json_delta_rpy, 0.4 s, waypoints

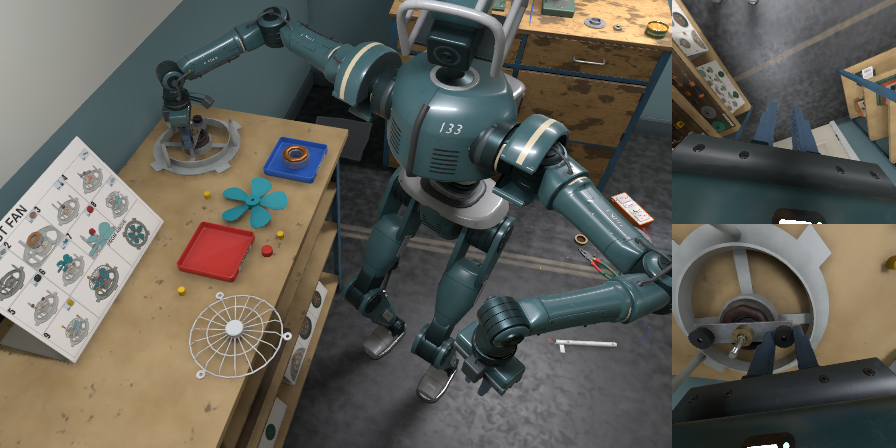R 308 -658 73, 1 0 -100, 65 76 1, 25. L 429 366 149, 0 0 -100, 20 98 0, 20. Base. Camera 903 475 1065, -48 -45 -75, -67 74 -2

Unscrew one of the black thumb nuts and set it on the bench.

{"right": {"position": {"x": 0.0, "y": 0.0, "z": 7.6}, "grip": 0.00}, "base": {"forward": 0.0, "left": -0.1, "turn_left": 0.0}}
